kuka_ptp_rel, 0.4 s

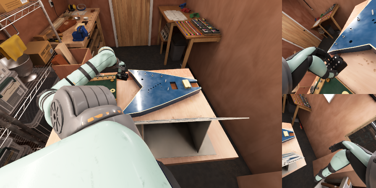R joints 147 41 -86 88 -103 109 -138, 340 38 574, 0 0 -100, 100 0 0, 81, tips 13 -10 103, 18 89 104, 3 90 105. L joints -35 50 42 110 69 -81 50, 219 642 118, 0 0 -100, -73 -68 1, 33, tips 13 -15 104, 20 -61 105, 6 -61 105. Torso joints 435. Base. Head 60 49. Camera 30 71 605, 33 57 -75, 87 -50 0

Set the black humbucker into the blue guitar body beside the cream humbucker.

R: PTP_REL {A1 0.12, A2 -0.05, A3 -0.06, A4 -0.31, A5 0.04, A6 0.13, A7 -0.30}
L: PTP_REL {A1 8.51, A2 4.95, A3 -8.71, A4 -0.97, A5 4.45, A6 1.79, A7 -9.26}
L: GRIP(17.8)
L: SET_thumb({thumb_x 0.6, thumb_y -0.9, thumb_z 0.1})
SET_torso({t1 -1.4})
